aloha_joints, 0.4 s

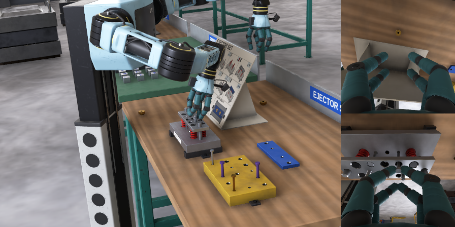R joints 74 28 -96 113 -91 94 -33, 292 -76 941, -30 -17 -94, 51 -86 0, 6, tips 19 -10 131, 19 12 131, -19 6 128, -19 -6 128. L joints 99 70 -96 98 -82 94 -22, 459 359 1071, -7 -5 -100, 65 -76 0, 36, tips 19 26 131, 19 -26 131, -19 -26 131, -19 26 131. Torso joints 776. Base. Camera 702 -1615 1521, -29 90 -34, 96 28 -8
[1.731, 1.226, -1.682, 1.708, -1.436, 1.634, -0.379, 0.32, 0.019, 0.026, 0.131, 0.019, -0.026, 0.131, -0.019, -0.026, 0.131, -0.019, 0.026, 0.131, 1.296, 0.482, -1.678, 1.978, -1.595, 1.648, -0.582, 0.05, 0.019, -0.010, 0.131, 0.019, 0.012, 0.131, -0.019, 0.006, 0.128, -0.019, -0.006, 0.128, 0.776, 0.000, 0.000, 0.000]

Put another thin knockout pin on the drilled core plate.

[1.731, 1.225, -1.682, 1.707, -1.436, 1.634, -0.380, 0.32, 0.019, 0.026, 0.132, 0.019, -0.026, 0.131, -0.019, -0.026, 0.132, -0.019, 0.026, 0.131, 1.290, 0.478, -1.685, 1.970, -1.604, 1.640, -0.585, 0.01, 0.019, -0.010, 0.130, 0.019, 0.011, 0.130, -0.019, 0.005, 0.128, -0.019, -0.006, 0.128, 0.776, 0.000, 0.000, 0.000]
